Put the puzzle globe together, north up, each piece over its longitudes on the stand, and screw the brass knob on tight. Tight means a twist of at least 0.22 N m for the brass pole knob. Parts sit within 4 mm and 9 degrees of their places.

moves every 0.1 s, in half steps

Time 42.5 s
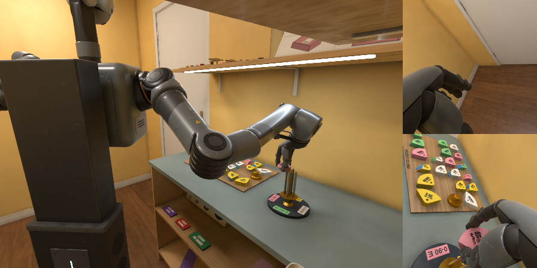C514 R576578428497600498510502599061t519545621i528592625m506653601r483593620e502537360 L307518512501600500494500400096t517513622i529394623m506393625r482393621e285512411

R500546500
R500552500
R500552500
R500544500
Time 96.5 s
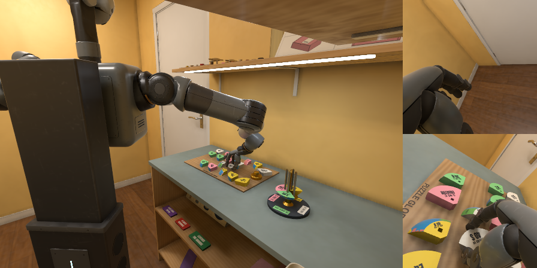C514 R541611507488599500452494588061t518545620i528592625m506653601r483593621e537523413 L307518512501600500494500400096t517513622i529394623m506393625r482393621e285512411

R500470500
R498468501
R500470500
R500476500
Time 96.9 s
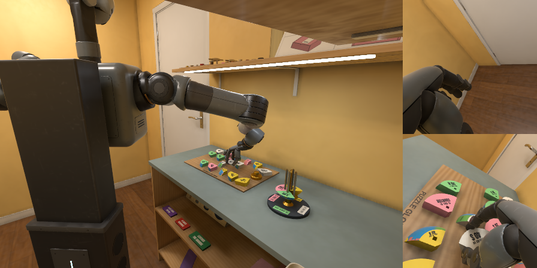C514 R541604507488599500452494588061t518545620i528592625m506653601r483593621e538518412 L307518512501600500494500400096t517513622i529394623m506393625r482393621e285512411

R502484499
R500492500
hold
hold
hold
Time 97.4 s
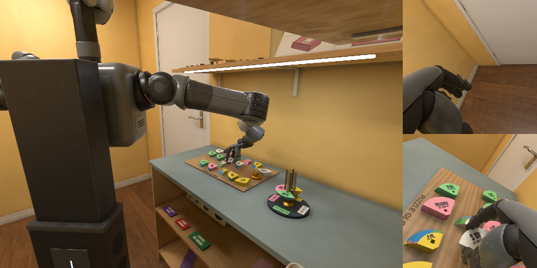C514 R541602507488599500452494588061t518545620i528592625m506653601r483593621e539517411 L307518512501600500494500400096t517513622i529394623m506393625r482393621e285512411

Re495520493
R498500501e486546480
Re480562478
Re475566481
